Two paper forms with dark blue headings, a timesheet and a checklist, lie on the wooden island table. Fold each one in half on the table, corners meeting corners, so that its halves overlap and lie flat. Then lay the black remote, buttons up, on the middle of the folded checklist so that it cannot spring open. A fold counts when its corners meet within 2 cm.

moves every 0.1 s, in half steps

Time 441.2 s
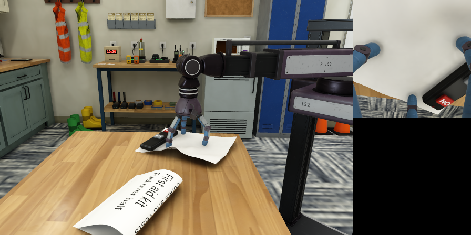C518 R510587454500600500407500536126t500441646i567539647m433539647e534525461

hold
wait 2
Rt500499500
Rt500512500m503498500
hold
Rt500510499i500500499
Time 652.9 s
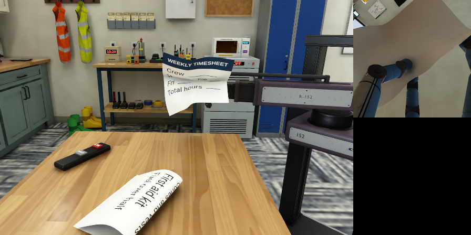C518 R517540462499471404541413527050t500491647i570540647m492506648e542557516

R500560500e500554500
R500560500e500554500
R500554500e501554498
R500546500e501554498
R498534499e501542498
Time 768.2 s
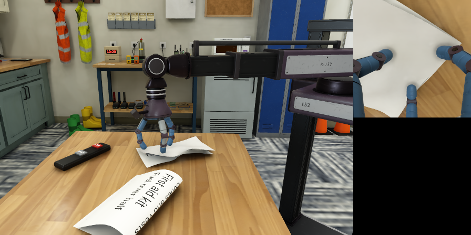C518 R487586440505599486465515593076t500459647i543523646m458523646e507526454

Ri498503500m498504501
Ri498504501m498505502
Ri497505502m498506502
Ri497505502m499506502
hold
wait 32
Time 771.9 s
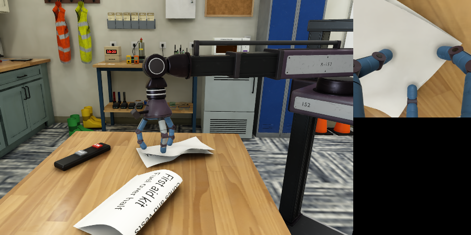C518 R487586439505599486465515592076t500459647i543524646m458524646e507526454

hold
hold
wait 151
R499498502
R499488502e498486508
R497470501e498470508
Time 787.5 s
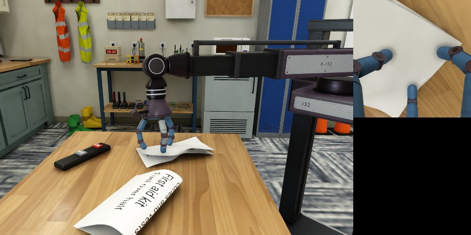C518 R487586439505599486465515592077t500459647i542526647m458526647e508525454

R500452500i500498499m500499499e498454508
R500440500m500496499e499446506
R500442500i502497499e501444503
R500454500e499454502
R500474500
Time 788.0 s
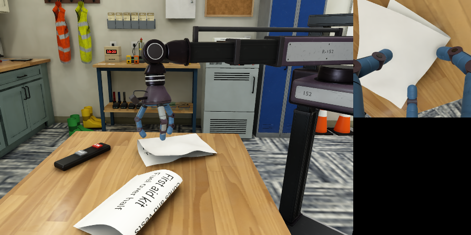C518 R487575439506599484466517592076t500459647i542524646m458525647e507514455

hold
hold
hold
hold
hold
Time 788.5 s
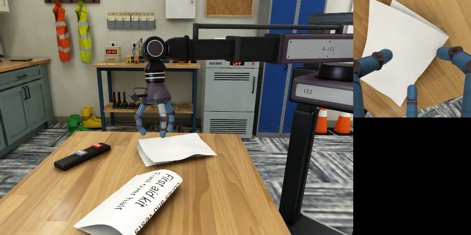C518 R487574439506599484465517592077t500459647i542524646m458525647e507513455

hold
hold
hold
hold
R500500500
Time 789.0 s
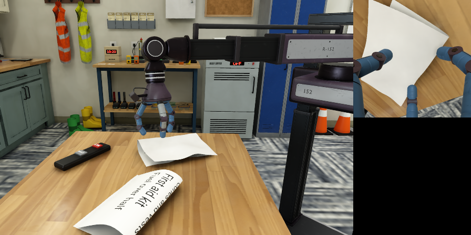C518 R487574439506599484465517592077t500459647i542524646m458525647e507513455

hold
hold
hold
hold
R502504492512500507500
R501506485527498514500
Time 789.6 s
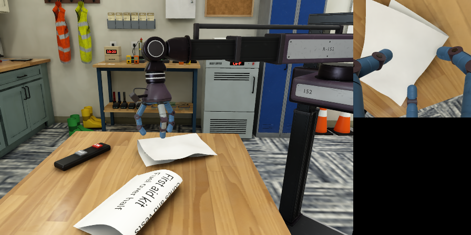C518 R487574439504599488465513593077t500459647i542524646m458525647e508513454

R503504477536496517500
R500500478540494519500
R501494480541494517500
R502488479541494517500
R502482479541496517500
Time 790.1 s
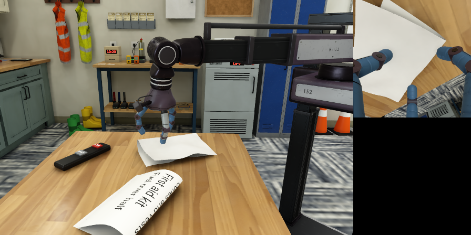C518 R487573435491598518462480590077t500459647i542524646m458525647e514513435

R502478479539496516500
R501482485526498511500
hold
R500498500504500502500
hold
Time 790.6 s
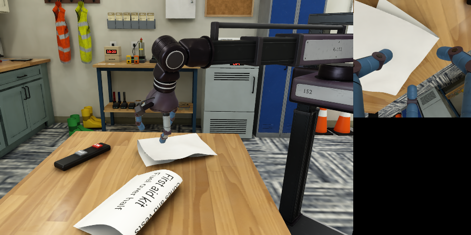C518 R487570433485593533462464585077t500459647i542524646m458524647e518513424

R500500500
Rt500489500i491494500m508495500
Rt500481500i489493500m512493500
Ri489494500m512493500
Ri492495500m509495500
Ri495497500
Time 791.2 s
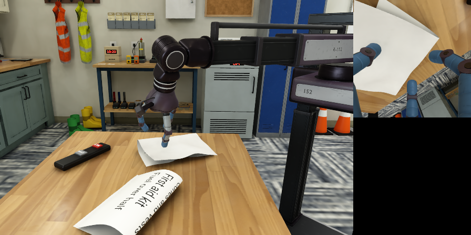C518 R487570433485593533462464585071t500441647i531518647m469518647e518513424

hold
hold
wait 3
R500504500
R500518500e500518500
R500536500e500536500
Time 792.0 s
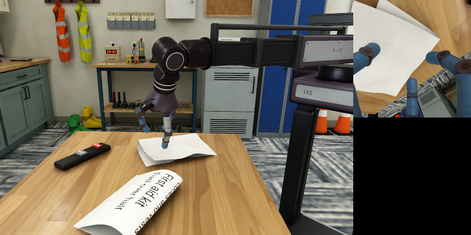C518 R487572433485593533462464585067t500440647i528516646m472516647e518514424

R500550500e500548500
R500550500e500550500
R500538500e500538500
R500520500
hold
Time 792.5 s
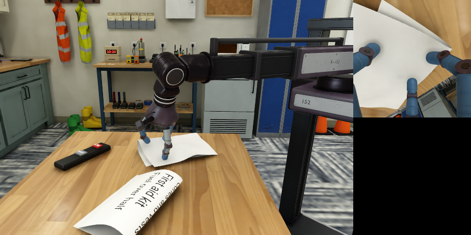C518 R487580433485593533462464585067t500440647i528516646m472516647e518523424

hold
hold
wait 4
R498504504496500498500
R496506507493500496500
R495510513488500493500
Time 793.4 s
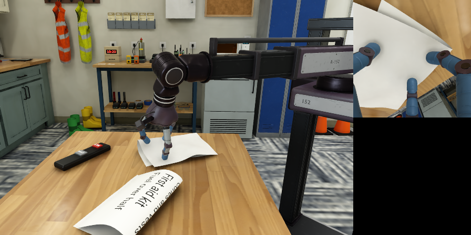C518 R486581434486594531462466586067t500440647i528516646m472516647e518523426

R492512519482502491500
R490514519481502490500
R491512518478502491500
R492510516478502491500
R493508512478504491500
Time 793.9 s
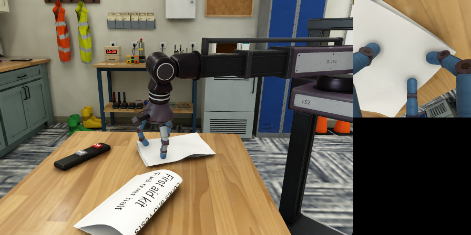C518 R485583437493598517461482590067t500440647i528516646m472516647e513523436

R493506512478504491500
R494504511478502491500
R497502510478502491500
R497502510480502491500
R496500507480502491500
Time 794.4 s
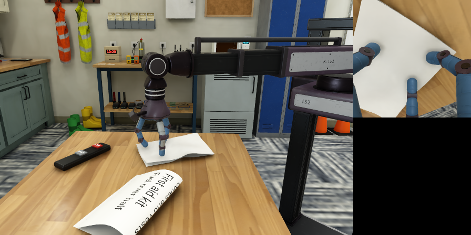C518 R484584439500600500463500593067t500440647i528516646m472516647e508523446

R497498505478502491500
R497494505478500491500
R498494504478500491500
R498494504481502492500
R499494502487502495500
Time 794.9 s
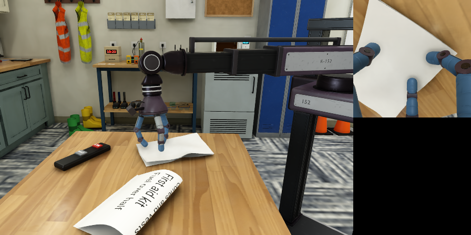C518 R484584439506598484464518592067t500440647i528516646m472516647e504523455

R499496502493500496500
R499498502496500498500
hold
R500500500
hold
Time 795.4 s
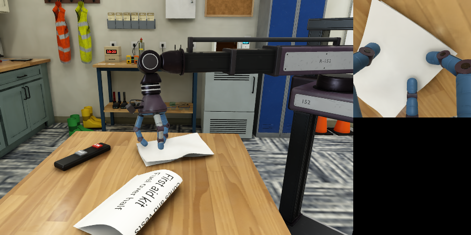C518 R484583440508598480465521591067t500440647i528516646m472516647e503523457

hold
hold
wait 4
R500508500e500508500
R500518500e500518500
R500526500e500526500
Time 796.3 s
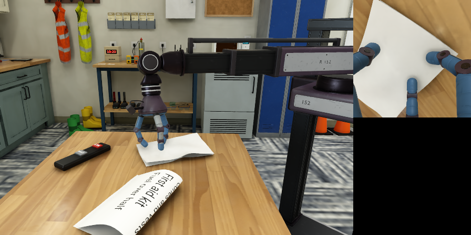C518 R484584440508598480465521591067t500440647i528516646m472516647e503524457

R500520500e500520500
hold
hold
Ri498504502m499503502
Ri497506503m498505503
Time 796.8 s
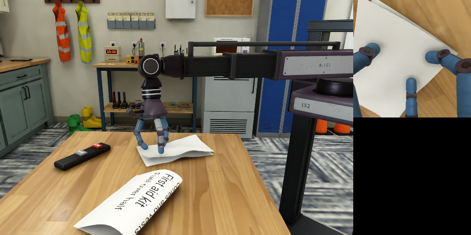C518 R484586440507598481465521591066t500440647i529514646m473514646e503527457

Ri495507503m499507503
Ri494509502m499508503
R499504497i494510502m500509503
R499506497
R499508497
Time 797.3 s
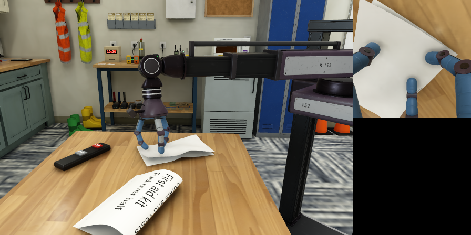C518 R484586440506598481464520591065t500440647i527515646m473515646e504527457

Ri501501500m500501500
R495504497500500500500i501502500m499502501
Ri501505502m497505503
Ri500508503m501507503
R496500495i498509503m504508503
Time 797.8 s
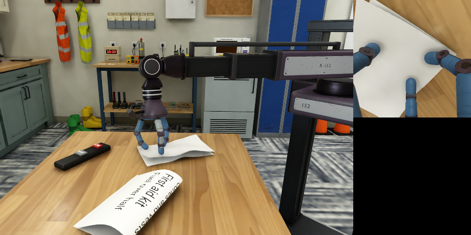C518 R484587440506598482464519592065t500440647i527514645m472514645e504527457

Ri497510502m505509502
R496500498i496510502m507509502
R496488498e498486504
R496470500e498468504
R496450500i501499500m499499500e494452506
R500438500498500499500m495494500e495444504
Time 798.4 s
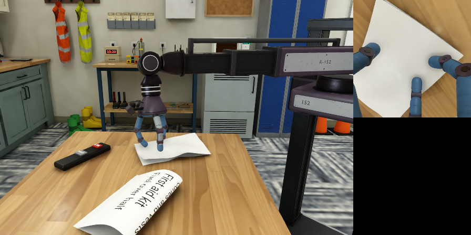C518 R483583440506598481464520591067t500440647i524522647m477521647e504522457

R502438501e496444503
R498450499m498499500e498448499
R500466500e500466500
R500484500
hold
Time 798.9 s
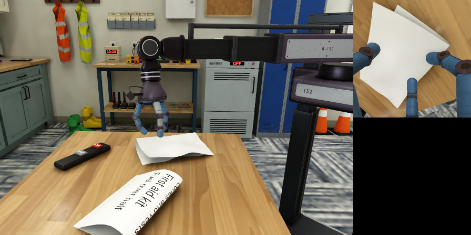C518 R483573440507598481464520591067t500440647i527516646m472516647e504513457

hold
hold
hold
hold
hold
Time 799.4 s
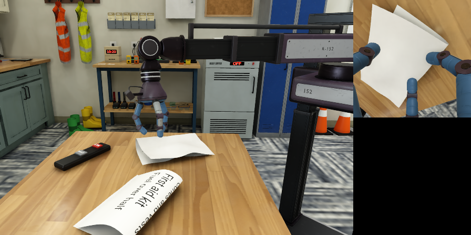C518 R483573440507598481464520591067t500440647i527516646m472516647e504513457

hold
hold
hold
hold
R524502497510502494500
R547504493518504487500
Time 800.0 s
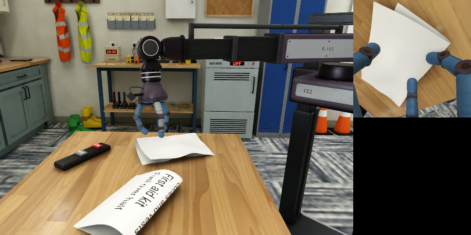C518 R485573440508598484465518592067t500440647i528516646m472516647e504513456

R565504489525504484500
R564500491525504484500
R546498495517504489500
hold
hold
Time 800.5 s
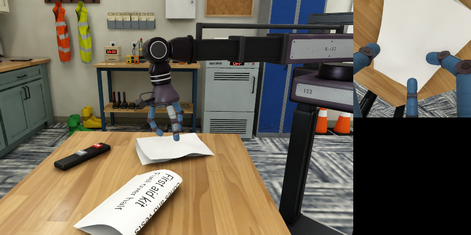C518 R496573438517598496469509595067t500440647i528516646m472516647e509513448

hold
hold
Rt500523500i514507501m508495500
Rt500520501i516509502
Rt500519501i516509502m507496500
Rt500516500i516509500
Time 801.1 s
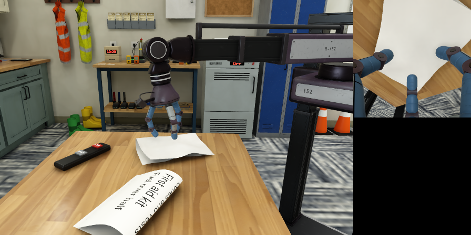C518 R496573438517598496469509595059t500462648i543525648m480512647e509513448

Rt500516499i516509499
Rt500513499i514508499
Ri511506499
Ri508505499
Ri507504499
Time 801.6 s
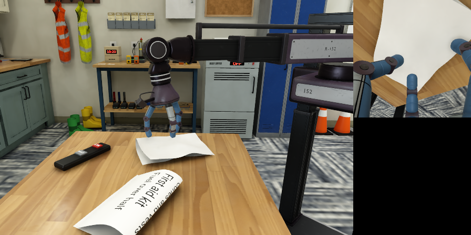C518 R496573438517598496469509595062t500477647i562535647m480511647e509513448

Ri506504499
hold
Ri502501500
hold
R500502500
R500508500e500508500
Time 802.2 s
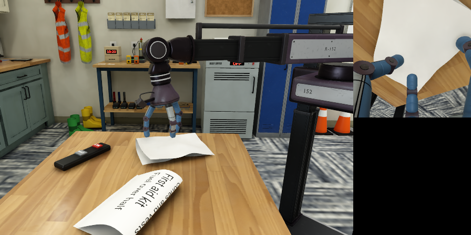C518 R496574438517598496469509595066t500477647i566538647m480511647e509513448

R500518500e500518500
R500522500e500522500
R500518500e500518500
hold
hold
